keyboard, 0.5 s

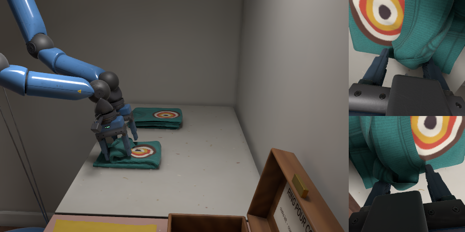R -178 534 1162, 26 97 -1, 96 -26 -3, 65. L -169 535 1302, 26 97 -1, -96 26 4, 65. Base. Camera 580, 1 32 95, 100 -2 0

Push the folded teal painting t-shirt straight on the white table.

R> d15 s1 L> d15 s2 B -16 -1 0.1
